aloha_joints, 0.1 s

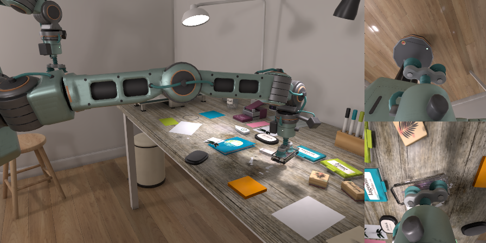R joints 109 59 -27 23 -29 -73 -96, 414 -842 800, -1 -5 -100, -88 47 -2, 0. L joints 151 -4 70 97 53 -57 19, 382 -72 1022, 0 0 -100, 0 -100 0, 40. Torso joints 508. Camera -395 -757 1172, 90 27 -34, 29 -96 0
[2.632, -0.074, 1.225, 1.685, 0.933, -0.997, 0.338, 1.00, 1.909, 1.032, -0.476, 0.400, -0.513, -1.266, -1.670, 0.00, 0.508]

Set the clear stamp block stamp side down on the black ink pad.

[2.632, -0.073, 1.225, 1.686, 0.933, -0.996, 0.338, 1.00, 1.960, 1.043, -0.476, 0.410, -0.545, -1.304, -1.676, 0.00, 0.508]
